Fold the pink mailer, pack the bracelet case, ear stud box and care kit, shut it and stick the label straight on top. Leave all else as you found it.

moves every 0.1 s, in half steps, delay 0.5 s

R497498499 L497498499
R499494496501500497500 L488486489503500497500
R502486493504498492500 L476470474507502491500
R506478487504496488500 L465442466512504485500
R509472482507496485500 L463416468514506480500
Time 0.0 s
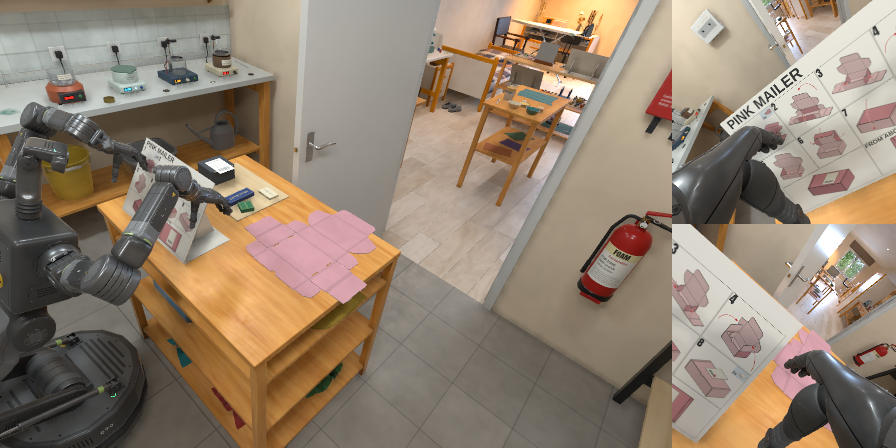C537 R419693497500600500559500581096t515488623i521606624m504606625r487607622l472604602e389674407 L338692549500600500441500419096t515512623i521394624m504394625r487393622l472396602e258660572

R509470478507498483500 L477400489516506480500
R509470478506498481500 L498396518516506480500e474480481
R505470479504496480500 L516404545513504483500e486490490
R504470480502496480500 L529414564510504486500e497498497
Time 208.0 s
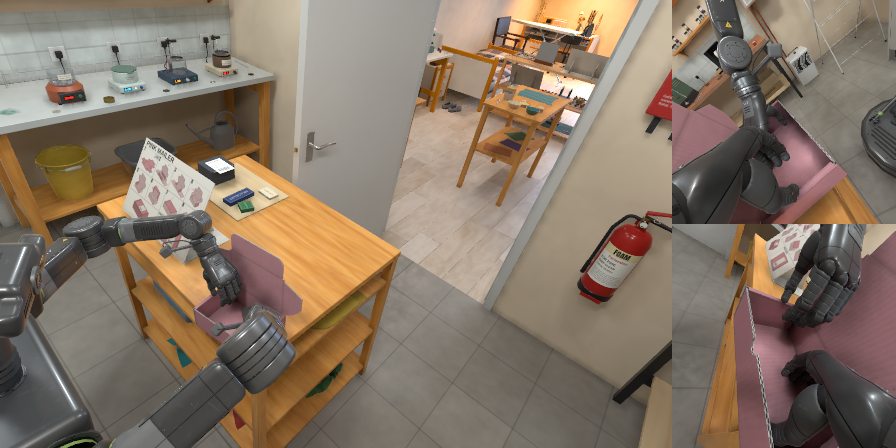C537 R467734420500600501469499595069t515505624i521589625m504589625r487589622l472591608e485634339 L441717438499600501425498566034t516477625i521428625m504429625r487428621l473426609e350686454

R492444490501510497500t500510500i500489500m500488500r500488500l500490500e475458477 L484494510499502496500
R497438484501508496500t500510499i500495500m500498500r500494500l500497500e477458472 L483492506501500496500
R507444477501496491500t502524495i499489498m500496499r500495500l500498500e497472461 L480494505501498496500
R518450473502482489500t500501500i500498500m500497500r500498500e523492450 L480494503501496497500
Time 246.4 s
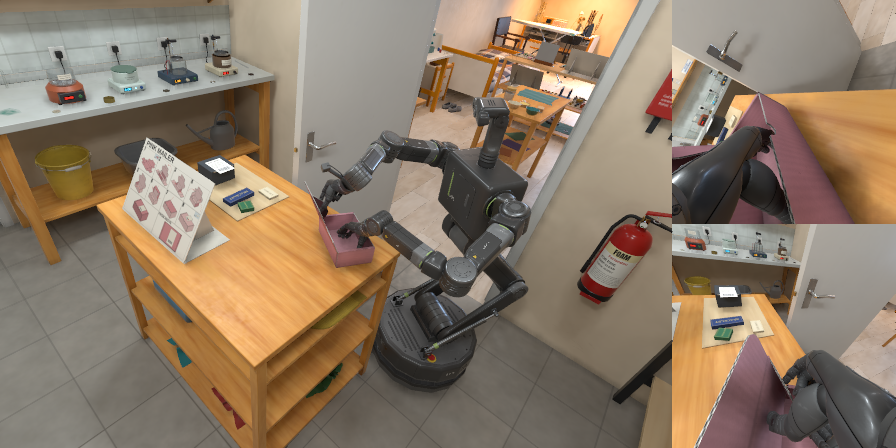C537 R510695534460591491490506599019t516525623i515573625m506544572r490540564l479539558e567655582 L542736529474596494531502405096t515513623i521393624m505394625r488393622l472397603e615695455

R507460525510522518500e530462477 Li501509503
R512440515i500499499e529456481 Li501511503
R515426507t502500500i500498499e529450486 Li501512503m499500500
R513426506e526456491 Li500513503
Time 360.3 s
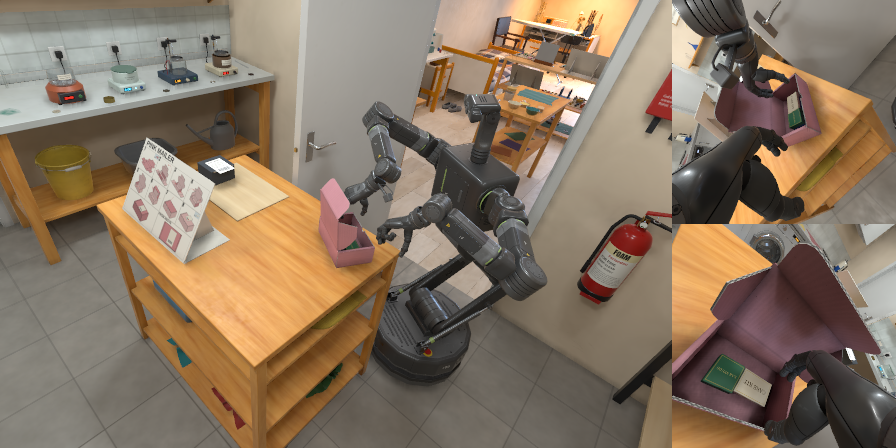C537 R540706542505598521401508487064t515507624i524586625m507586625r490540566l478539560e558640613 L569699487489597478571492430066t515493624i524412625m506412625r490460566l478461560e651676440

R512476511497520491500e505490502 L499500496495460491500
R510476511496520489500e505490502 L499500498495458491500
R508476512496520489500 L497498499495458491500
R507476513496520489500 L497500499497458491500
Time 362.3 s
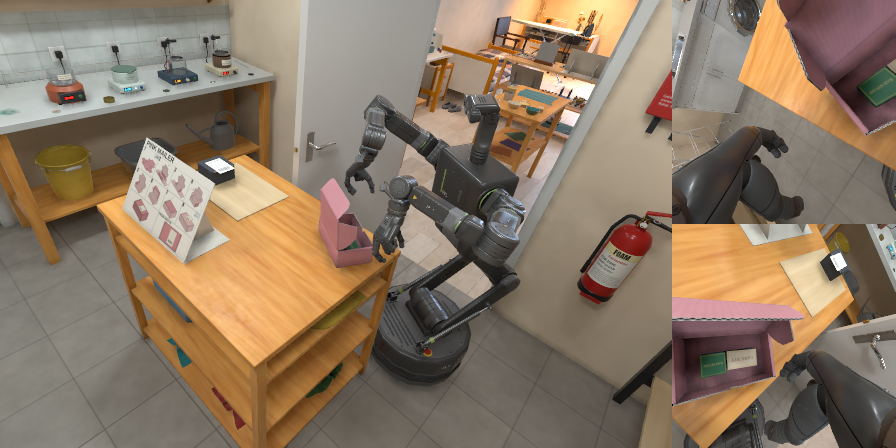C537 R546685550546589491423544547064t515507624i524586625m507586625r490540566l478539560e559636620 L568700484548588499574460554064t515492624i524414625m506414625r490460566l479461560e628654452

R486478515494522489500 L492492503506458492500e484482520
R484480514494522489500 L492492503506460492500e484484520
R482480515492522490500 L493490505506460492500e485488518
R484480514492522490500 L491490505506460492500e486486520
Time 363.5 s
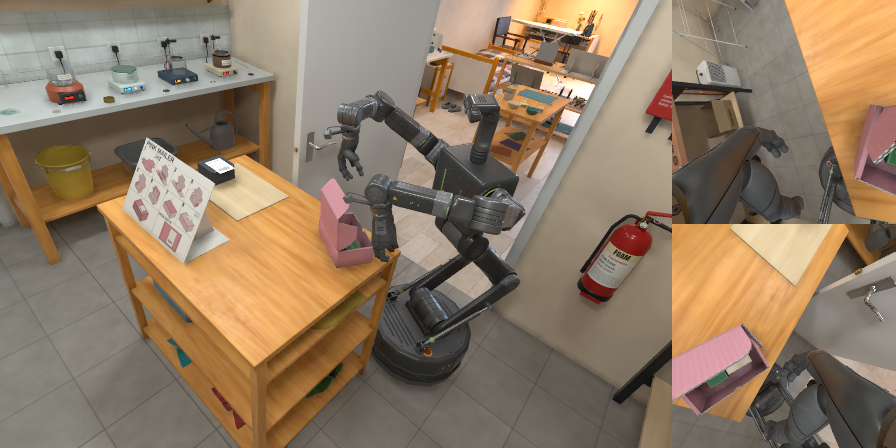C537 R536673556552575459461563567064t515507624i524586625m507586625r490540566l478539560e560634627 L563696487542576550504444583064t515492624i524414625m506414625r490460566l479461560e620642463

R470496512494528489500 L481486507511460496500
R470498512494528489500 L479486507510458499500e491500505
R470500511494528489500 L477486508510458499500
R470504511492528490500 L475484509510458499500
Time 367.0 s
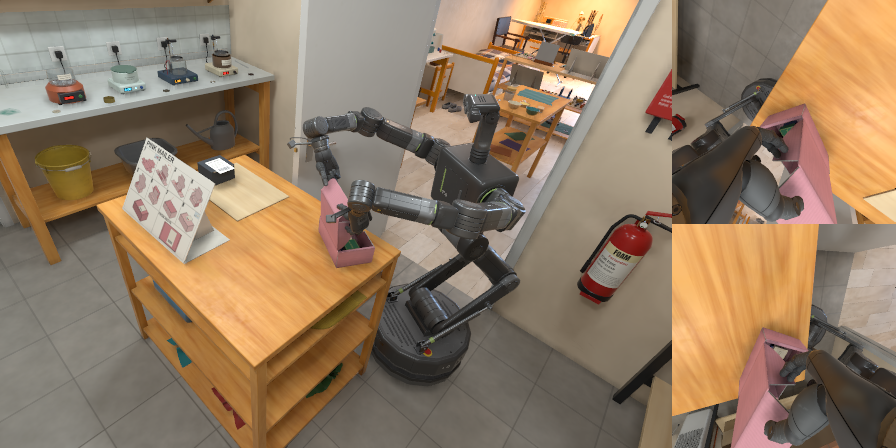C537 R515687548528542413523584548064t515507624i524586625m507587625r490540566l478539560e552653634 L530687506468542585452416523064t515492624i524414625m506414625r490460566l479461560e613650465

R531524510492476532500m501500500 L534522512487524530500
R533526510493478534500t501504500 L534524512485522531500t500498500
R536526511494480536500 L534526513483520531500
R536530513495480535500t500505500 L534530513481520532500
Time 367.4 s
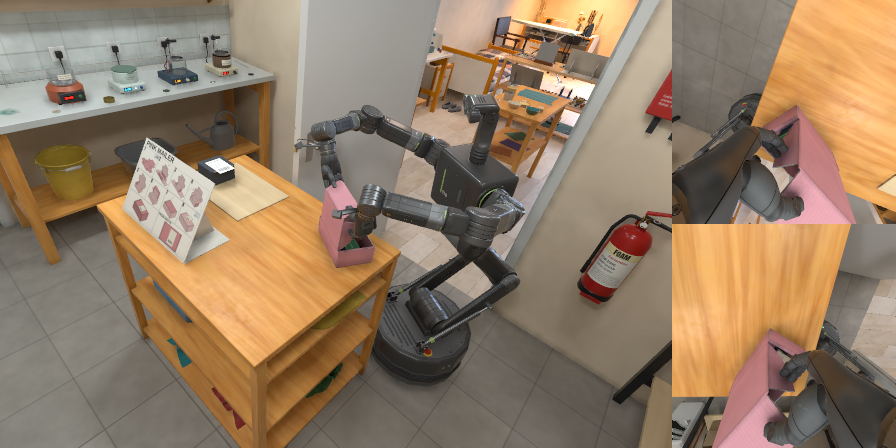C537 R522691551535539415499591542066t515505624i524586625m506586626r490540566l478539560e554654644 L536691507475540588475409534065t515493624i524414625m506414625r490460566l479461560e621651458

R534532512498484537500t500505500e516502539 L534532512480516533500t500497500
R532534512498488537500t500505500e516498535 L533534510479512531500
R532534512499490539500t500506500 L533536510477510531500t500497500
R529534511500492536500 L530534508478508529500
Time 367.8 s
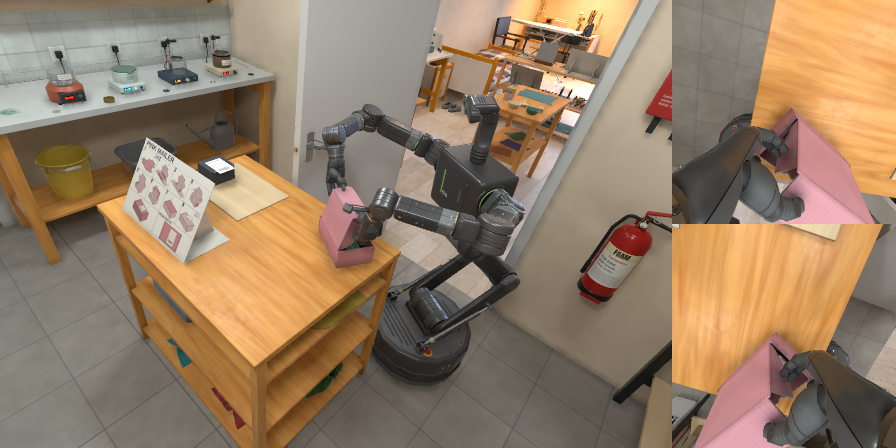C537 R528696553539543419473590534067t515505624i523586625m507586626r490540566l478539560e556656653 L543696510481543588500410544065t515494624i524414625m506414625r490460566l479461560e628652452

R520522508500496523500 L519522506486504520500t500496500
R508508504501498510500
Ri501499501 Lt499496500i500501500
hold
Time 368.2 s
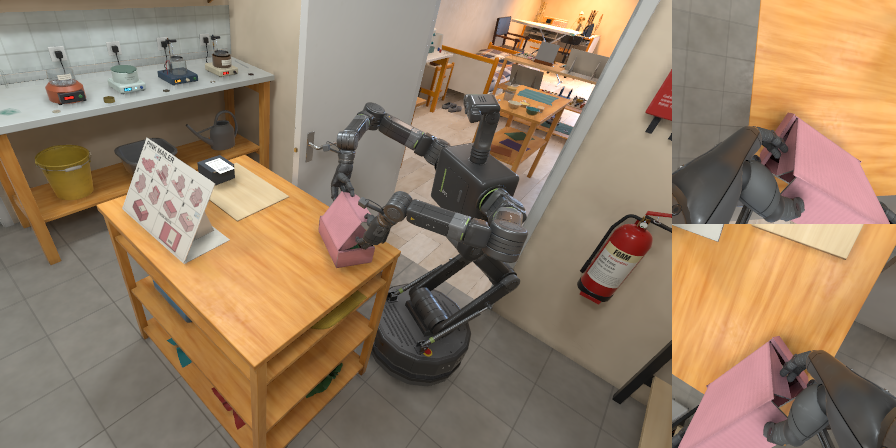C537 R534703555536551422448580528066t515506624i524587625m507586626r490540566l478539560e559657660 L549702512480551584523420555065t515494624i524413625m506414625r490460566l479461560e635652448

Rt500505500
hold
Ri500499500 Li500502501
R502498499504498501500 Lt500496501
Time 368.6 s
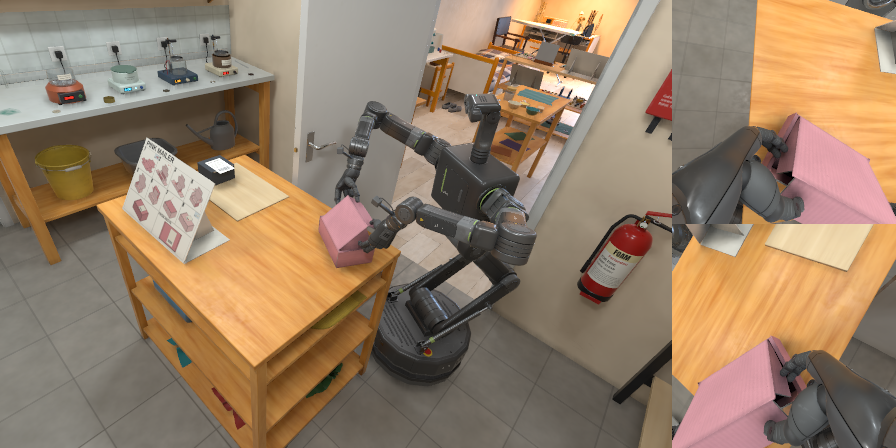C537 R537707557531556423436572527065t515507624i524587625m507586626r490540566l478539560e560657663 L552707512476555580534428560065t515493624i524413625m506414625r490460566l479461560e638652447

R500494500517490500500i499498499 L502498499
R497492499529484498500 L504496499
R497490497537480498500 Lt501497500i500499500m500501500
R498490494537480498500i500501500 L504496499t501493500i500501500m500504500r500500498l500500499
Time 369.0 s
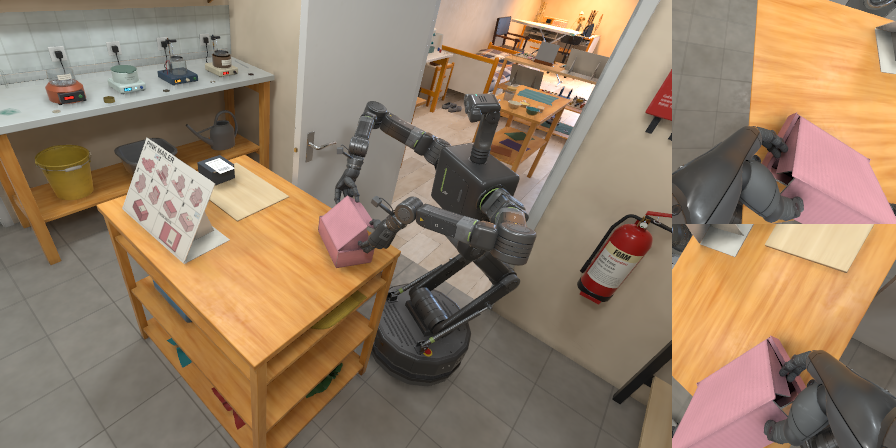C537 R537707557531556423436572527064t515508624i524587626m507586626r490540566l478539560e560657662 L552707512476555580534428561065t515493624i524413625m506414625r490460566l479461560e638652447

R499490496538480499500 Lr500500497l500500498
R499490496538480499500t500503501e491464431 L504496499r500500497l500500497
R499492496537480498500 L501496497t500494499r500500497
R499492496537480498500t500502501 L501496497i500502499m500501499l501499498
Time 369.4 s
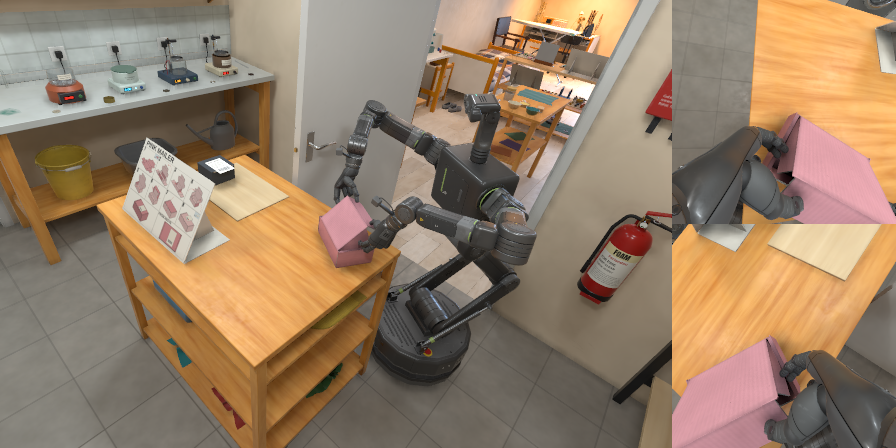C537 R536706557538567436434568533063t515508624i523585625m507586626r490540566l478539560e558653655 L552706512476556580533428561063t515492625i524414626m506414625r490460566l479461560e638652447

R500494494537480498500 L501496497t500494499i500503499m500502499r500499498l501499498
R500494494538480499500t500501500 Li500503500m500503500r500499498l501499498
R501494496538480499500 L504496499i500502500r500499498l500499498
R501492496535480503500t500500499 Lt500497500l500500499
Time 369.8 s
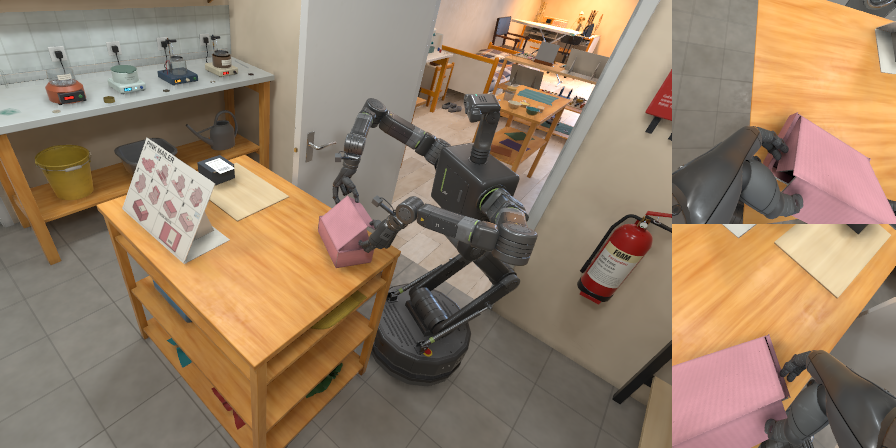C537 R536705557545580460430560539062t515509625i524586625m507586626r490540566l478539560e556647642 L552706512476556580534428560058t515489625i524414626m506418625r490460563l478461557e639652447

R501490496529480511500 L504496499t500498500r499500500l500500501
R501488496522480522500 L503494497t500505500i500497500m500494500r500501503l500501503
R501486496515480531500 L503494497t500507500i500496500m500493500
R500486494512478534500t501501500e517468483 L503492497t500507500
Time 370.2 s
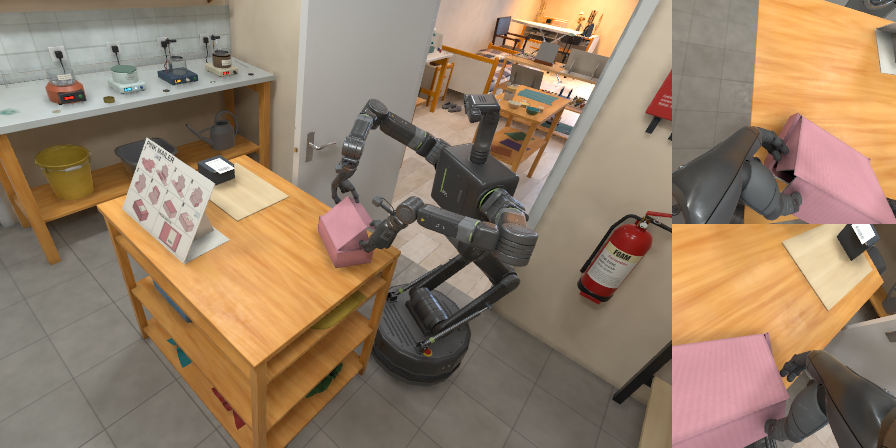C537 R536704557550586488425550544062t515509625i524586625m507586626r490540566l478539560e555643627 L552706511476555580534428560053t515487624i524417626m506420625r490459560l479459555e639652447

R502486493509478533500e519466483 L504492499t500503500r500500502l500500502
R501488491508474529500 L504492499t501500500r500500502
R500490489503468520500 L504494499t500499500r500500502
R498494488502462512500 L502494499t500499500r500500502l500500501
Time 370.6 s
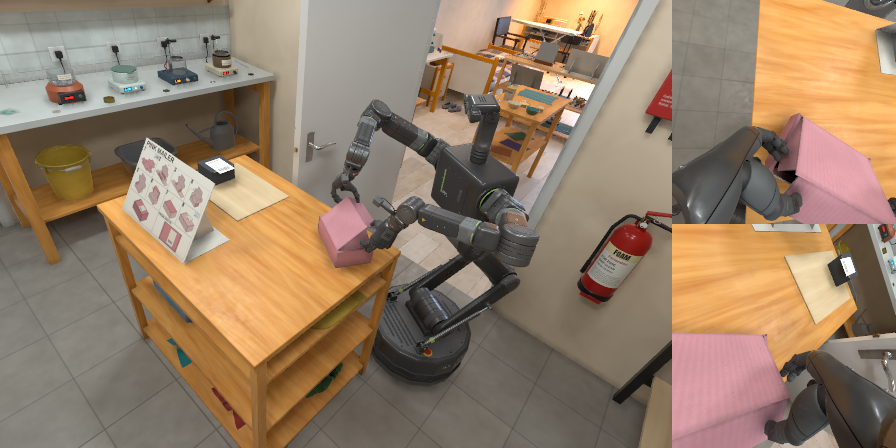C537 R535702556540591508415533540064t514507624i524586625m507586626r490540566l478539560e557639619 L553705510476555580533428560060t515491624i524415625m506416625r490460562l478460557e640652446

R500496487500458506500 L502494499
R502498487500458506500 L502494499
R504498488498458507500t502503500 L504494499l501501501
R504502488501460502500 L504494499
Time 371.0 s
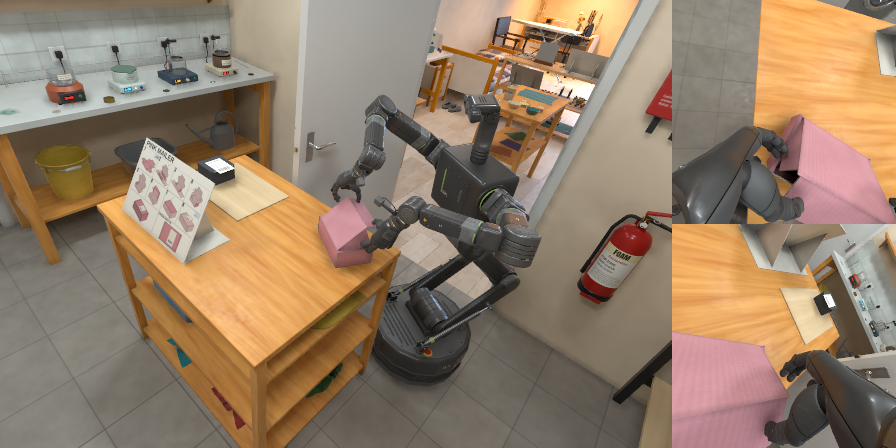C537 R534700555519596518404515525065t514507624i524586625m507586626r490540566l478539560e560634617 L553704510476555580534428560065t515494624i524414625m506414625r490460565l478460558e641652446

R502504489503464490500e495508510 L503494497
R500508489506468481500t502503501e492512503 L502492495500502500500t500504500i500495500m500495500e503492503
R501510491505470477500 L500486494500504500500t500509500i500490500m500490500e504492501
R502508493504476482500 L494474489496510501500t500512500i500489500m500488500
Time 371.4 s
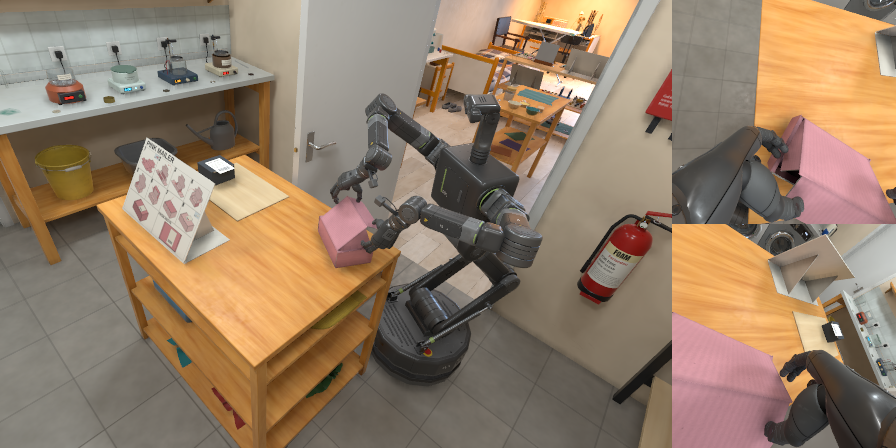C537 R534700552509597522401510497065t514506624i524586625m507586626r490540566l478539560e560634620 L553703509476555580534428560064t515493624i524414625m506414625r490460566l478461559e641652446

R501504497503486490500t503504500 L481456481493520505500i500492500
L470442475490530508500
L464440476490538508500
L464448483488540508500
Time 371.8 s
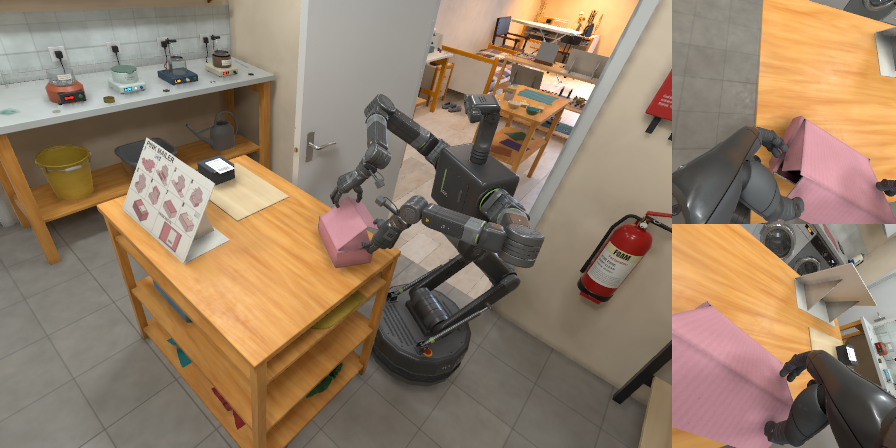C537 R534701550513595528405521475065t514506624i524586625m507586626r490540566l478539560e559636621 L554702508477555580534428560073t515497624i524409626m506409625r490460566l479461560e642651446

Rt502504500 L467458490486540509500
L469466496487540511500
Rt502505500 L471474502487540511500
L472480504487538511500e460494525
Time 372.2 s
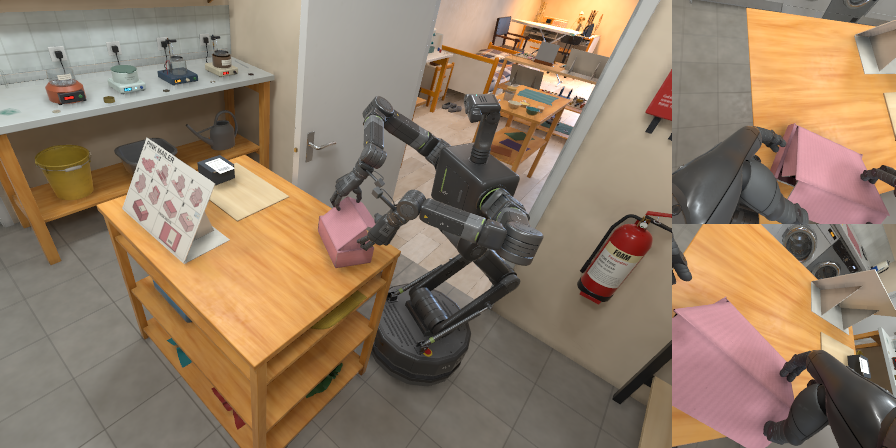C537 R535702549516594531408525469065t515507624i524586625m507586626r490540566l478539560e558637621 L549693503489559580547432557090t515506624i524401625m506401625r490460566l479461560e639650447

Rt501505500 L473484507487538511500e461492527
L474488509487538511500
L475492513487538511500
L474496516488538513500
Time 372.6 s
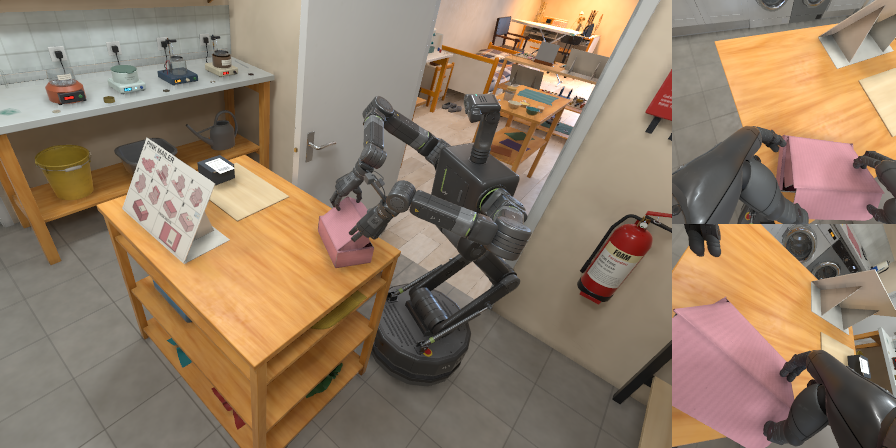C537 R535702549516594531408525469065t515507624i524586625m507586626r490540566l478539560e558637621 L544687501506566575565440547090t515506624i524401625m506401625r490460566l479461560e632650451

L474500517486538513500
L475502519488538513500
Rt501505501 L478506521488538513500
L478510522488538515500
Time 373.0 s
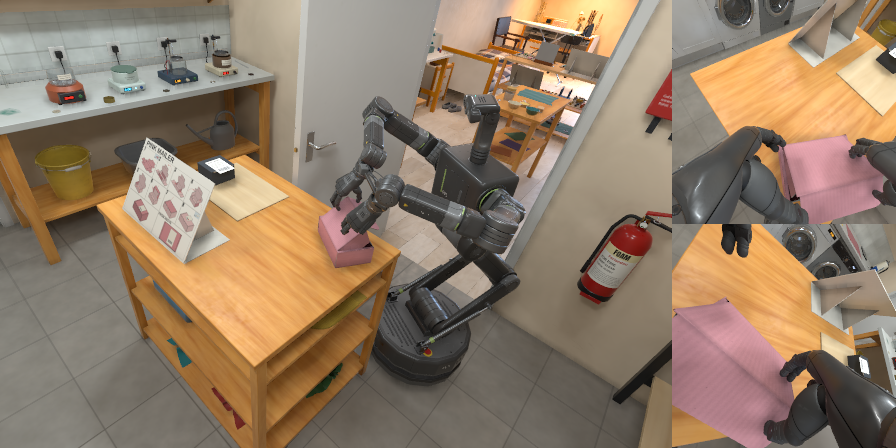C537 R535702549516594530408525469064t515507624i524586625m507586626r490540566l478539560e558638621 L539685502520573566579449533090t515506624i524401625m506401625r490460566l479461560e624649456

L478512522488538515500
L479514524489538517500e474506524
Rt500502500i500498500m500498500 L480516526489536517500
Rt500506499i500496500m500496499r500500499l501500499 L480516526489536517500
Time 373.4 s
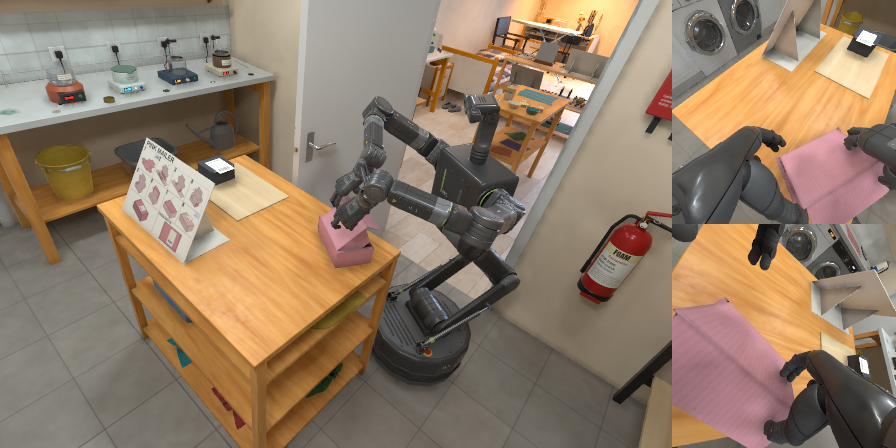C537 R535702549516594530408525469064t515507624i524586625m507586626r490540566l478539560e558638621 L534686505529580553590458514090t515506624i524401625m506401625r490460566l479461560e617651461

Rr500500497l501500497 L481522526491536516500
Rt500507499i500495500m500497499 L480522526491538518500
Rt500508500i500494500m500497500r500500497l500500497 L480524526491538518500
Rt500506500i500495500r500500497l500500498 L480526528491538518500
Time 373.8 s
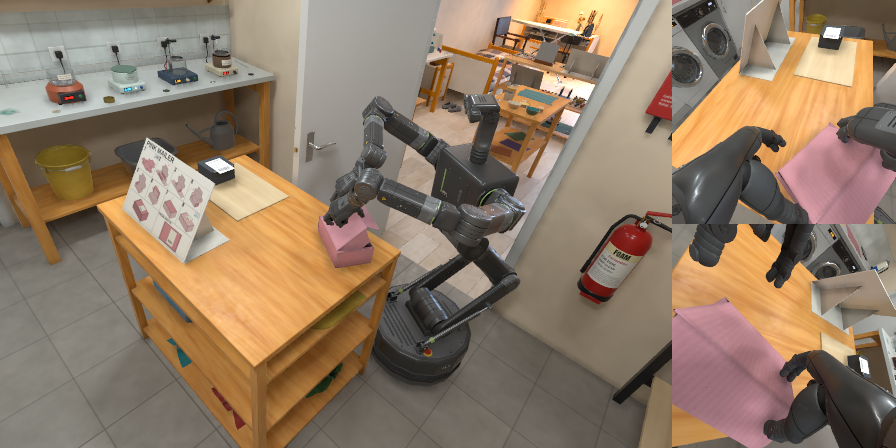C537 R535701549516594530408525469064t516507625i524586625m507586626r490540566l478539560e558637621 L530689508532587538595468494090t515506624i524401625m506401625r490460566l479461560e612652465

Rt500505500i500496500m500500501l500501498 L482528527493538517500
Rt500503500r499501499 L482530527493538517500
Ri500497500 L481532526494536519500
Rt500502500m500501500r500501501l500500501 L480534526494536519500
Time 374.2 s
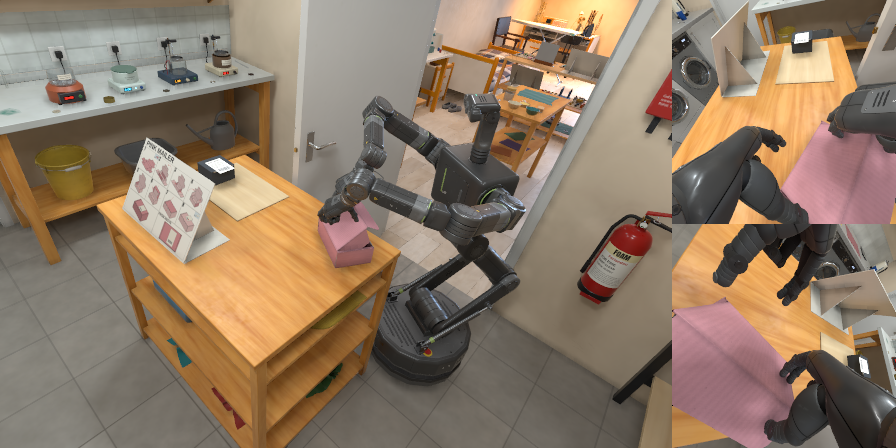C537 R535702549515594530408525469060t515508624i524585625m507582625r491540563l479539557e558637621 L525694513530592525593477471090t515506624i524401625m506401625r490460566l479461560e607656470

Ri500498500r500500502l500499502 L480538526496538518500e479526524
Rt500502500r500500502 L480538526496538518500
Rr500500502l501500502 L481540524496538518500
L480540522498538518500
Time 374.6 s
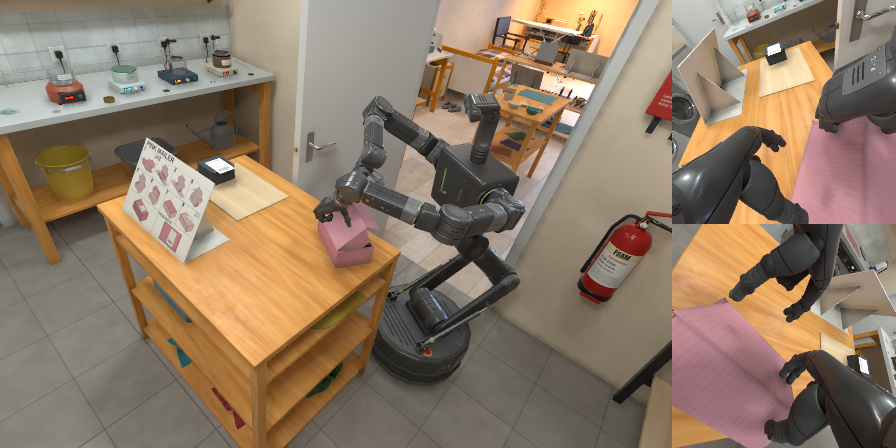C537 R534702549515594530408525469060t515508624i524584625m507582625r490541561l479540555e558637621 L521700517524596513585486450090t515506624i524401625m506401625r490460566l479461560e602661473

Rr500500501 L479542520498538518500
Rt500502500r500500501 L479544518497540516500
L479546518497540516500
Rl500499501 L484548516498536513500
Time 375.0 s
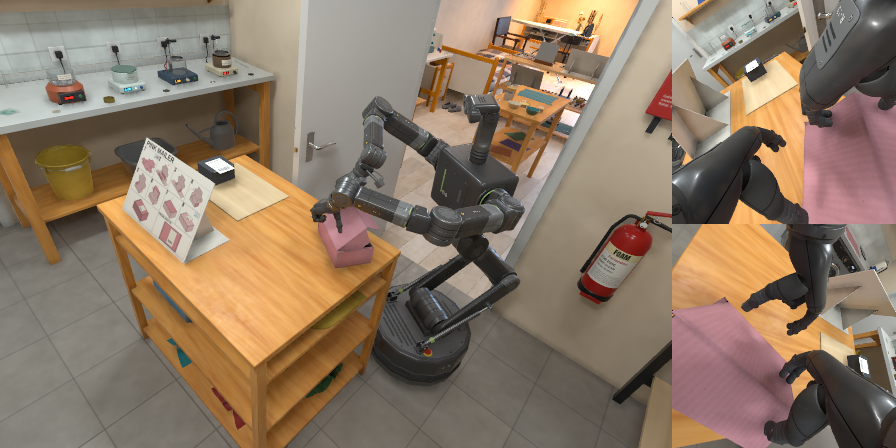C537 R534702549515594530408525469062t515507624i524584625m507582625r490541563l479539557e558638621 L516708522514599505571493430090t515506624i524401625m506401625r490460566l479461560e598666478

L496548512499524509500
L510542509498512505500
Rr500500501 L522532509499504503500
R503502501498500505500 L523520507e512508475
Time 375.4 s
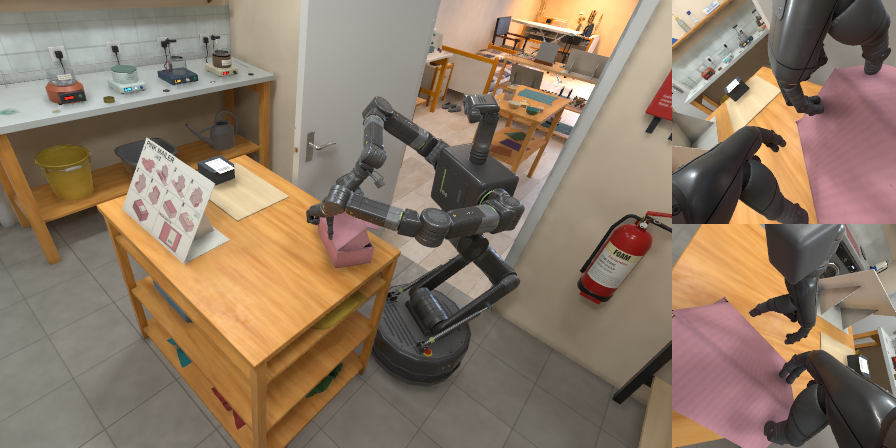C537 R535702549516594530408525470062t515506624i524584625m507582625r490541564l479540558e558638621 L511717525505600501550499414090t515506624i524401625m506401625r490460566l479461560e594673486

R505508502493498515500 L518510504
R506512504488496525500
R502518506485496531500i500502500m500503500r500500501l500500501
R494520502486498528500t500503501i500504500m500504500
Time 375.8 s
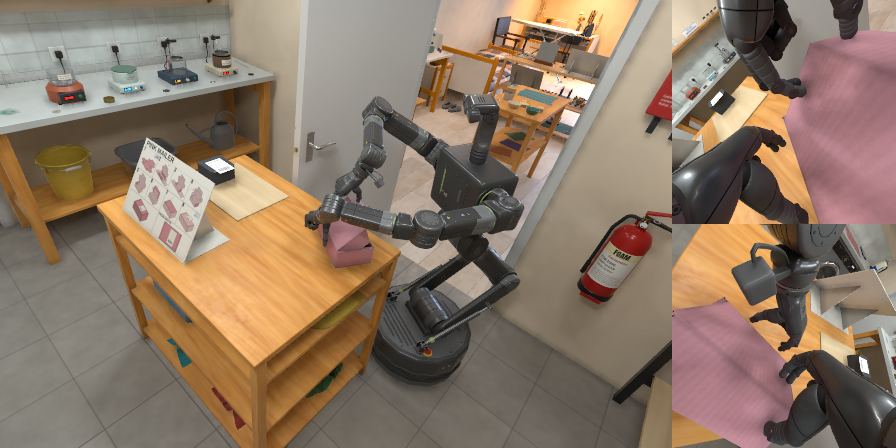C537 R534702549516594530408525470062t515506624i524584625m507582625r490541565l479539559e558638621 L512725527500600500540500408090t515506624i524401625m506401625r490460566l479461560e593678487

R484524497i500503500
R482528496496500512500t500506501
R490532497493500517500t501509501
R503530503488500525500t501512501e498504501 Li502500500
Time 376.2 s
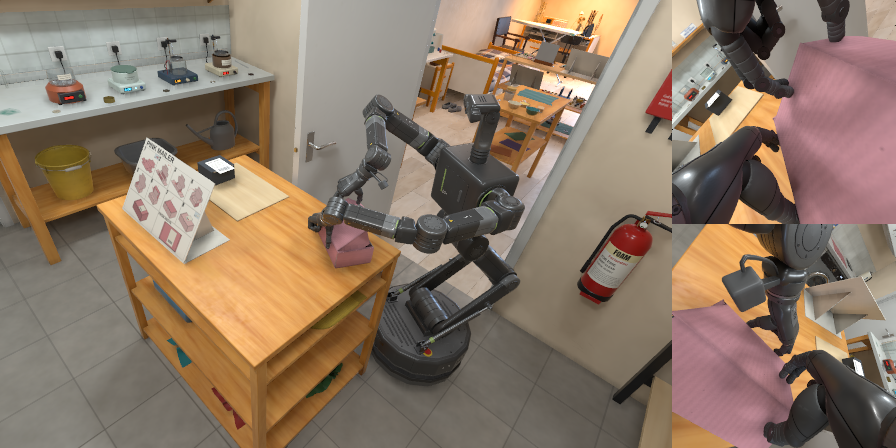C537 R535704550502597524406510467063t515505624i524583625m507583625r490541565l479539559e559637624 L514727527500600500540500408090t515506624i523401625m506401625r490460566l479461560e595679484

R513526508485500531500t502514501
R518522509485500531500t503516500
R520520508485500531500t503517500 Li503499500
R517514505488500525500t503517500
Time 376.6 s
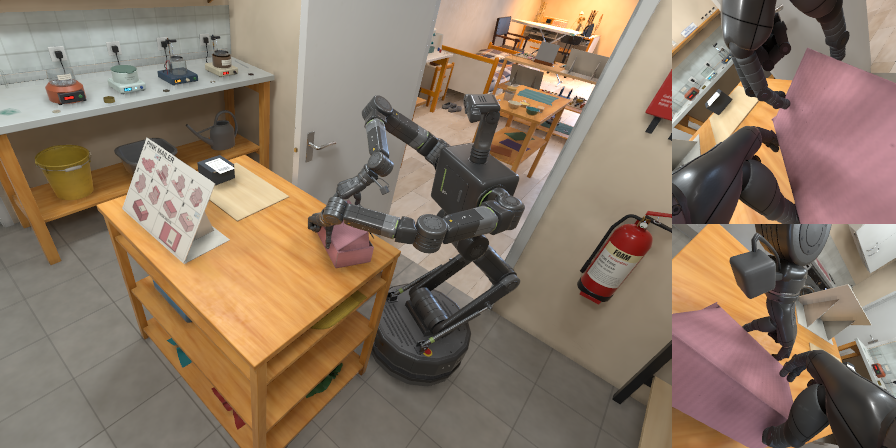C537 R532709549492598520406499466072t514499624i524586625m507586625r490541566l479539560e558639624 L513727527500600500541500409090t515506624i522401625m506401625r490460566l479461560e595679484

R509506501491498516500t503515500
R504502499496500508500t503514500 Li504500499
Rt504514500
R497500499
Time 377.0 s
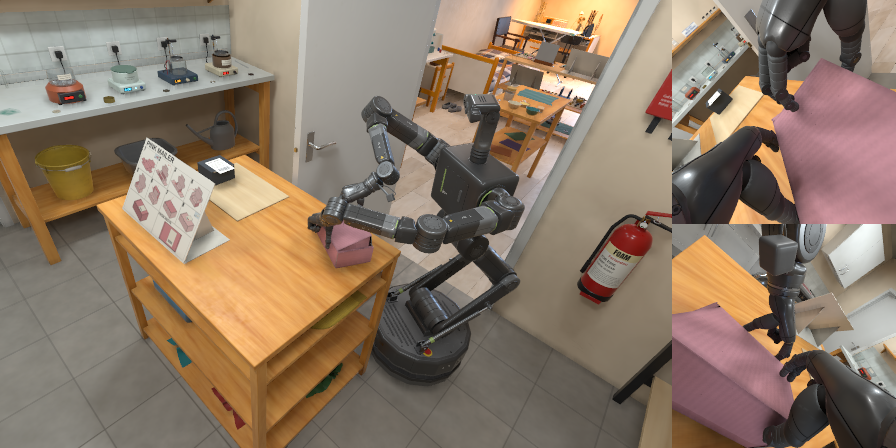C537 R535714550474596511408479467068t514503624i524586625m507586625r490541566l479539560e557639624 L513727527500600500541500409090t515506624i522401625m506401625r490460566l479461560e595679484

R497500499t505513500 L506498504t501500500i504498500
R503500497505500490500
R513500493511500477500t506513500e504492494
R520496497513502470500t506512500e506488498
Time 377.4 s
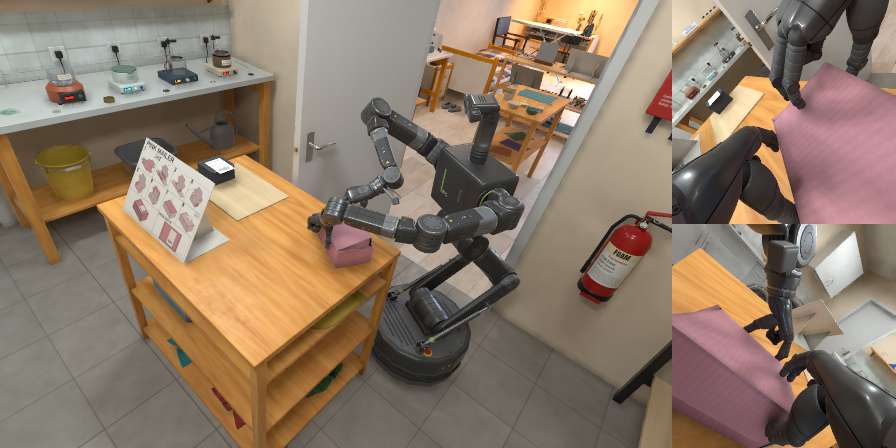C537 R536714550468594507410472467064t513507624i524586625m507586625r490541566l479539560e557640623 L513727527500600500541500409089t515506624i523402625m506401625r490460566l479461560e595679484

R531494504513500470500t505510500 L506498504
R535496509512500475500
R534502513510500480500t501505500i501495501
R532506512510500480500t499498500i500494500 Li499499500
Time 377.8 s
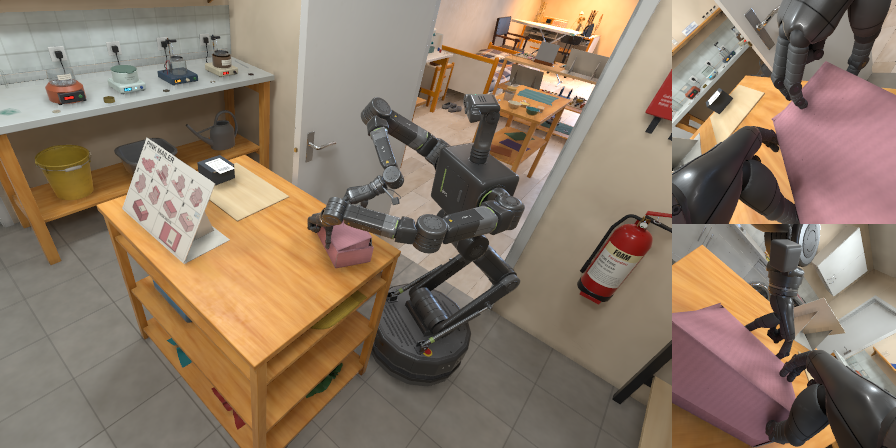C537 R537715550474596511408479467062t514510624i523587625m507586625r490541566l479539560e557639623 L513727527500600500541500409090t515506624i524401625m506401625r490460566l479461560e595679484

R531512510510500480500t497491500i500494500 Li498500500
R523514507507500485500t497490500i500495500 Li497501500
R512514504505500490500t497492500
R508514504 L500494500
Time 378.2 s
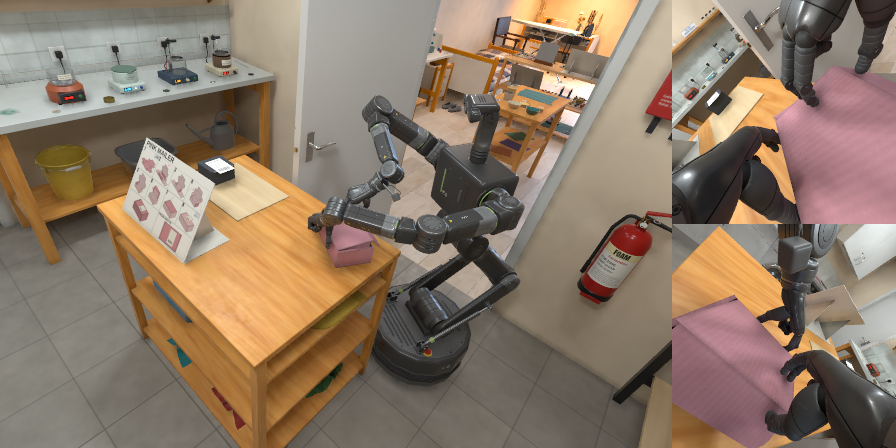C537 R543714552490598518406497466055t519519624i524589625m507587625r490541566l479539560e558638624 L514727528500600500540500409090t515506624i527400625m506401625r490460566l479461560e595679484

R505510502i501494501 L497490499
R505496502 L490472497
R505480502 L485454495
R505466502i501493500e511480507 L481440494
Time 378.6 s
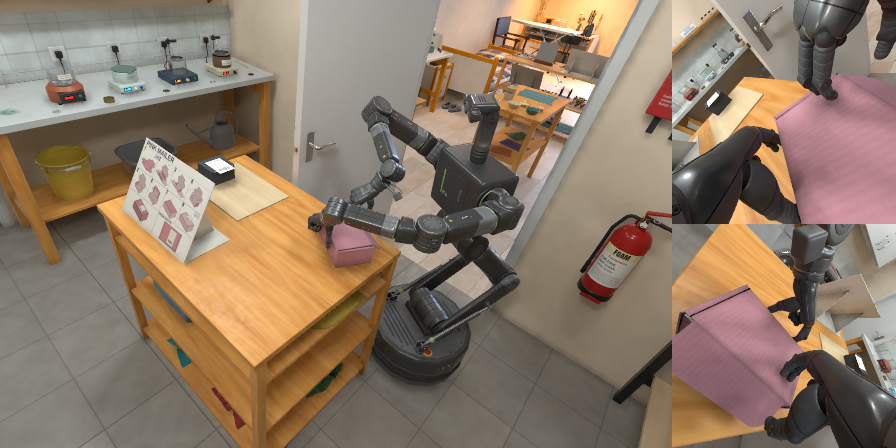C537 R547715553499597522406507466064t516509624i523588625m507586625r490541566l479539560e558638624 L514727528500600500540500408090t515506624i524401625m506401625r490460566l479461560e595679484

R503456501i501497500 L483440493
R503466501 L488456496
Ri501500500 L497478499
Ri500501500 L502496499
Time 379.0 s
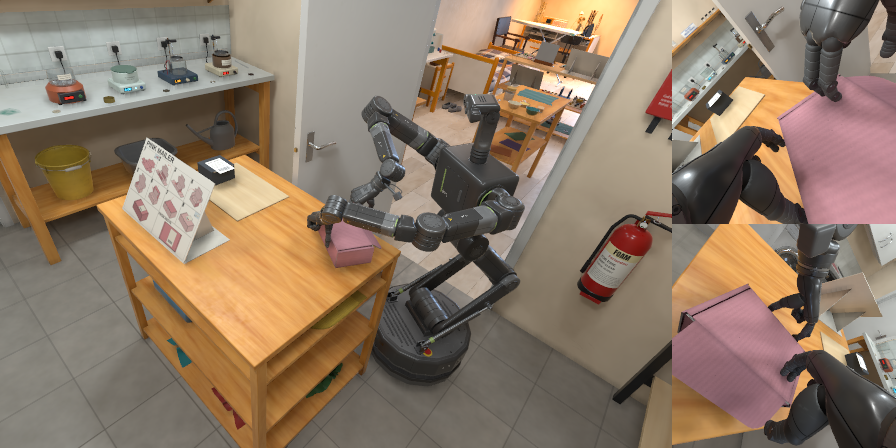C537 R548714553501597523406509466063t515507624i524584626m507586625r490541566l479539560e558638624 L512723527500600500540500408090t515506624i524401625m506401625r490460566l479461560e593677487

Ri499502500
Ri499503500
hold
Ri500502500
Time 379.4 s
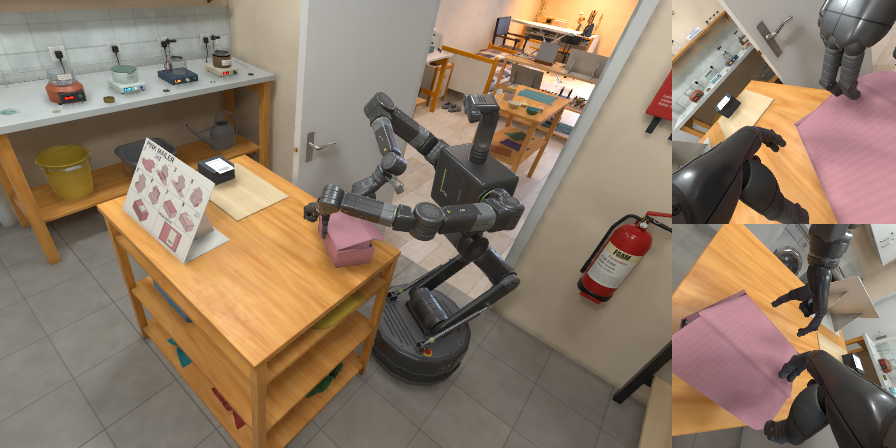C537 R548709554501597523406509466062t515507624i525582626m507586625r490541566l479539560e560635626 L509714526500600500540500408090t515506624i524401625m506401625r490460566l479461560e591672492

Ri500502500
hold
L504498499
Ri500501499
hold
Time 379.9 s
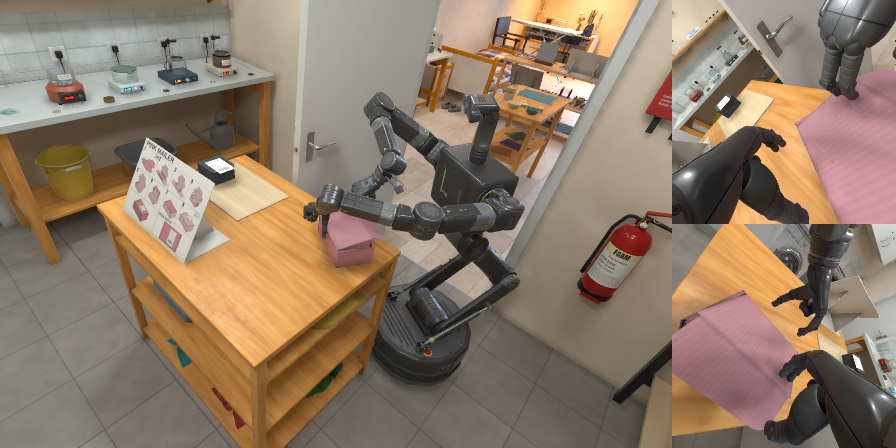C537 R548709554501597524406509466064t515507624i524586626m507586625r490541566l479539560e560635626 L509714526500600500540500408090t515506624i524401625m506401625r490460566l479461560e591672492

hold
R504496494494500506500 L507496483506494511500t500495500i500505500m500505500
R506494487488500513500 L509496465512488521500t500489500i500511500m500511500
R507494483487500517500 L512500456517482530500t499488500i500513500m500513500e558526387
R508494480486500515500i500500501 L512504468521480529500t499497500i500502500m500502500e558530406
R507494483486500515500 L509518488524480526500t500486500i500507500m500507500r500500498l500499498e551540427
R505496485484500516500 L505530507526482519500t500496500i500503500m500503500r499500500l500500499
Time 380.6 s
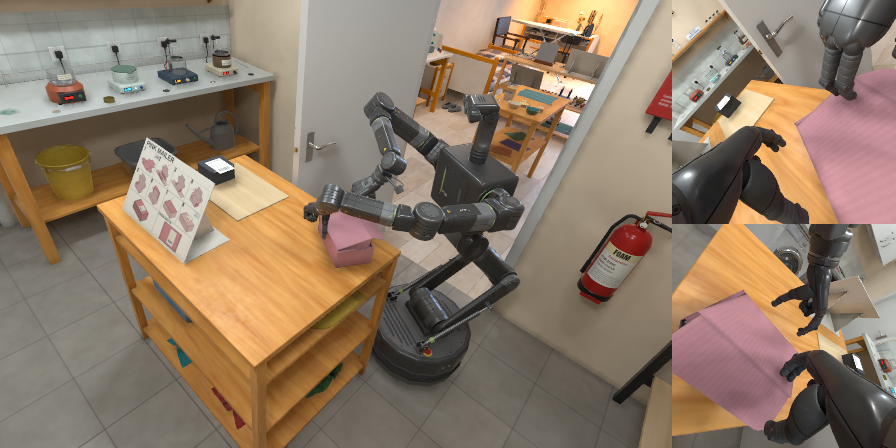C537 R548709553501597523406509466064t515507624i524587625m507586625r490541566l479539560e560635626 L509714526500600500540500408089t515506624i524401625m506401625r490460566l479461560e592673489

R504494486483500519500 L500536519527494505500t501490500i500506500m500506500r500500499l500500499
R505494483483498519500i499499500 L497532522528506490500t500503500i501500500m500501500r500500501l500500501
R505494485487498517500i500499500 L496526520524518479500i500499500
R504498488488498515500 L496520514519524476500m500499500
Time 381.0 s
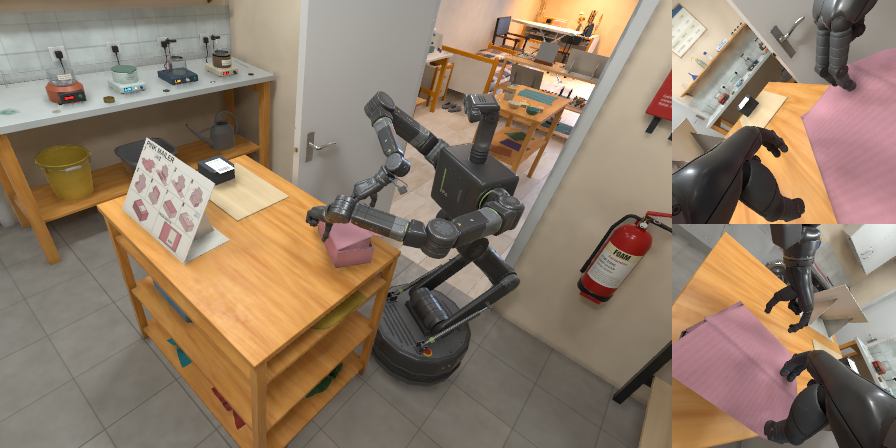C537 R548708550491599514406496466065t515507624i524587625m507586625r490541566l479539560e560634625 L510715519481598510549518415069t515495624i524412625m506411625r490460566l479461560e603678470

R504500492491500512500 L501516508515524478500
R502506495492500507500 L506518506510520482500
R501514497e498506488 L515524507506512487500
R499524498499500503500 L524528509
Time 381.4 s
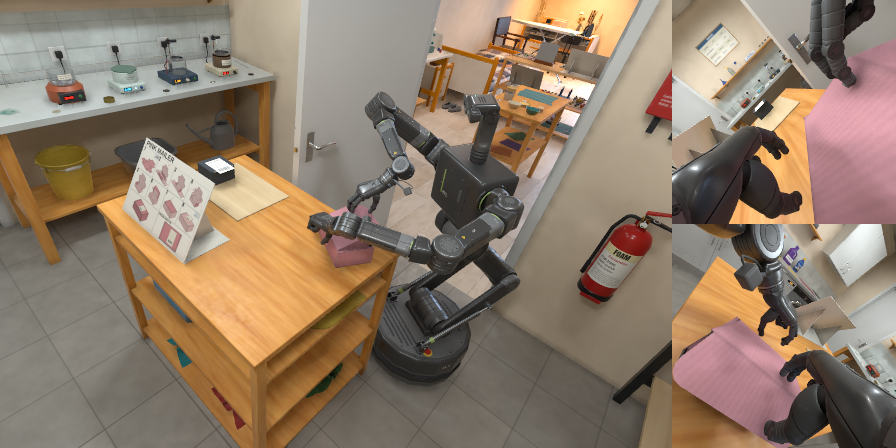C537 R548707546479598504408482466065t515507624i523587626m507586625r490541566l479539560e560634623 L510722523480594527551533421056t515488625i524417625m506417625r490460566l479461559e603687472

R502526499498500507500t501501500 L526524508
R502524499496500512500 L523516505
R501520502490500520500 L512504504
R498518501486498528500
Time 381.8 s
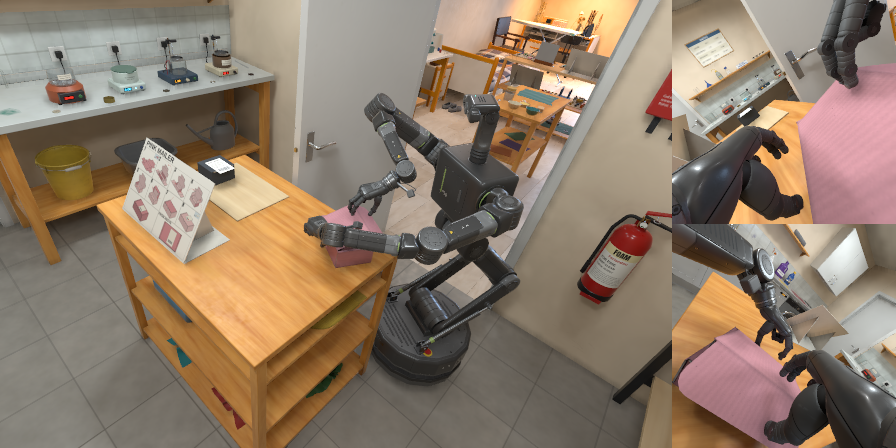C537 R548708544473596498409474468064t514507624i524586626m507586625r490541566l479539560e560635621 L510726525498593537544534417060t515491625i524416625m506416625r490460566l479461560e596689484

R491512499489498523500
R483502495494500513500 L503498501
R478488493500502500500t501502500e504490505
R481478494505500490500
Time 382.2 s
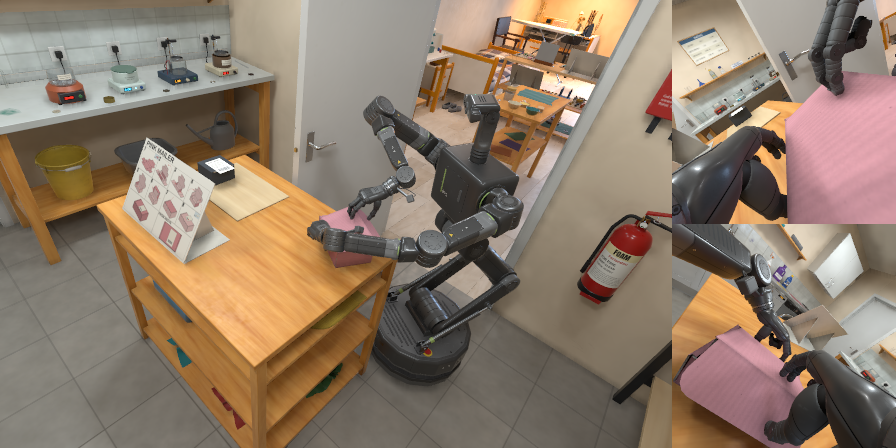C537 R548712544468595496411468468065t515507624i524586626m507586625r490541566l479539560e558638618 L514730526500593538544534417060t515491625i524416625m506416625r490460566l479461560e599692480

R483470493509500482500t502504500
R480472492511502477500t502505500 Lt502499500
R478474491512502473500 Lt503499500
R473480490514502472500t502506501
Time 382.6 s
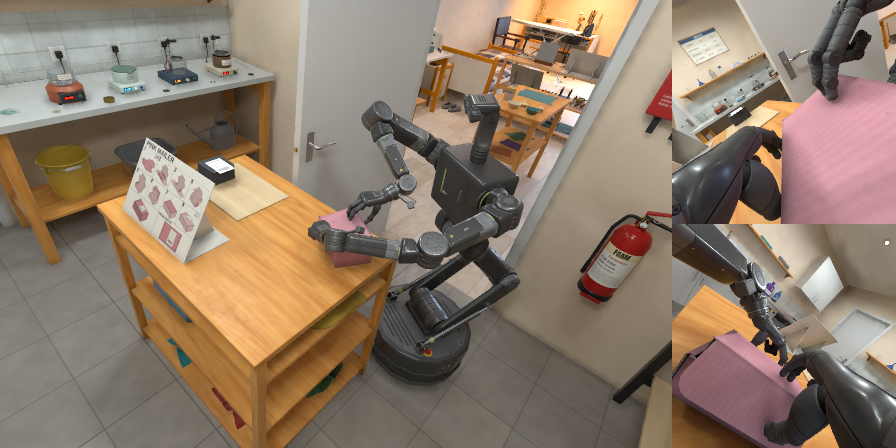C537 R545714543457590490416456470066t514505624i524586626m507586625r490541566l479539560e558640615 L514730526500593538544534417060t514491625i524416625m506416625r490460566l479461560e599692480

R471486489518500473500t502507501 Lt504500500
R472494486521500476500
R471502485526500478500t502508500e502502463
R476508485526502483500e502504457 Lt504499500
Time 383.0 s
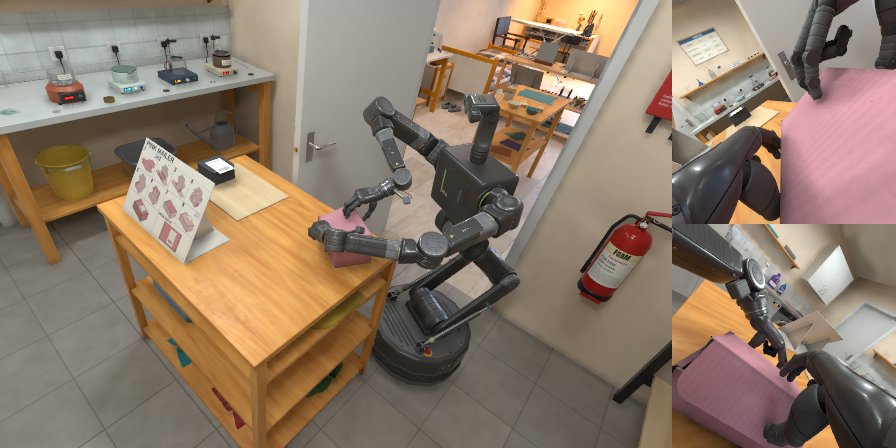C537 R542710542468595496411468468067t515505624i524586626m507586625r490541566l479539560e559636620 L514730526500593538544534417060t513491624i523416625m506416625r490460566l479461560e599692480

R486506490517500488500t501509500e501504468 Lt505499500
Li501500500
R500502500t502509500
Rt502510500
